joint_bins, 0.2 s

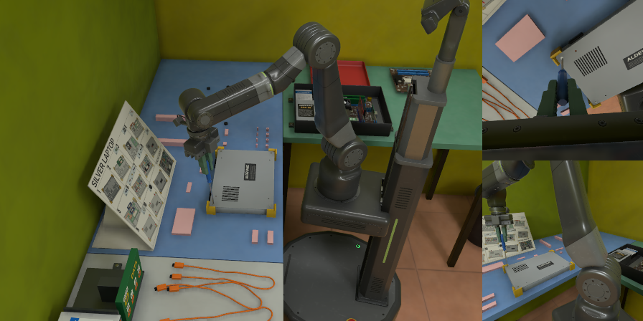R joints -37 27 77 7 81 -124, 459 254 173, -14 4 -99, -35 -94 1, 13. Torso joints 373. Base. Camera 95 1314 1151, 18 -74 -65, -97 -24 0

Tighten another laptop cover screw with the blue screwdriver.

128 129 128 128 127 124 10 128 128 128 128
